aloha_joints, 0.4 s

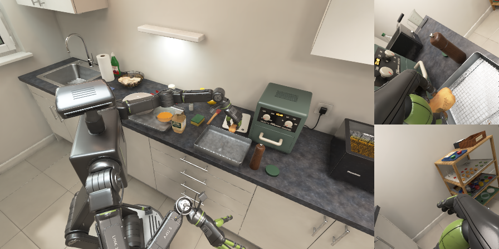R joints 9 60 -20 128 -8 -89 152, 488 -422 109, 90 -4 -43, -4 -100 0, 96, tips 15 -12 123, 21 106 124, 4 106 126, -13 107 121, -27 101 104. L joints 90 16 -73 44 81 -62 -25, 709 109 156, 16 13 -98, -67 74 -1, 14, tips 15 -26 126, 15 -66 126, 7 -44 73, -10 -40 65, -21 -40 59. Torso joints 445. Base. Camera 223 -700 911, 19 75 -63, 97 -24 1
[1.563, 0.276, -1.273, 0.771, 1.421, -1.090, -0.439, 0.15, 0.015, -0.026, 0.126, 0.015, -0.066, 0.126, 0.007, -0.044, 0.073, -0.010, -0.040, 0.065, -0.021, -0.040, 0.059, 0.154, 1.053, -0.343, 2.238, -0.145, -1.560, 2.659, 1.00, 0.015, -0.012, 0.123, 0.021, 0.106, 0.124, 0.004, 0.106, 0.126, -0.013, 0.107, 0.121, -0.027, 0.101, 0.104, 0.445, 0.000, 0.000, 0.000]

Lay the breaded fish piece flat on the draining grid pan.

[1.418, 0.236, -1.267, 0.707, 1.369, -0.945, -0.490, 0.00, 0.015, -0.032, 0.124, 0.015, -0.061, 0.125, 0.007, -0.044, 0.073, -0.010, -0.040, 0.065, -0.021, -0.040, 0.059, 0.152, 1.055, -0.342, 2.239, -0.144, -1.558, 2.660, 1.00, 0.015, -0.013, 0.123, 0.021, 0.106, 0.124, 0.004, 0.106, 0.125, -0.013, 0.106, 0.122, -0.028, 0.104, 0.102, 0.445, 0.000, 0.000, 0.000]
